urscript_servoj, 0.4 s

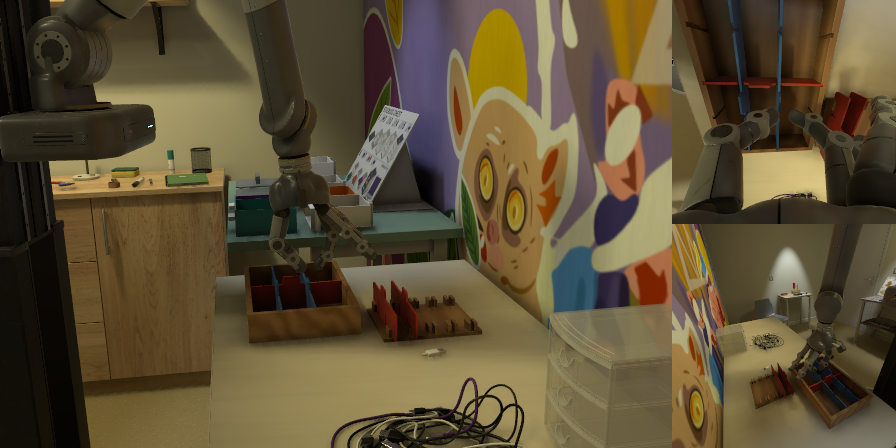R joints 5 42 0 128 31 6 -48, 482 -20 111, 10 4 -99, 98 16 11, 12, tips 0 -19 175, 30 115 165, 0 17 178, -30 114 166. Torso joints 872. Camera 561 -1250 482, -2 97 -24, 100 2 -2
servoj([0.0870, 0.7418, 0.0068, 2.2314, 0.5385, 0.0965, -0.8321])
rq_move(235)
set_thumb([0.000, -0.019, 0.175])
set_index([0.030, 0.115, 0.165])
set_middle([0.000, 0.017, 0.178])
set_ring([-0.030, 0.114, 0.166])
set_torso([0.872])

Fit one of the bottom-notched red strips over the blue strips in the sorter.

servoj([-0.0489, 0.8161, -0.1963, 1.9753, 0.4813, 0.3791, -0.8878])
rq_move(234)
set_index([0.030, 0.124, 0.158])
set_ring([-0.030, 0.124, 0.158])
set_torso([0.871])
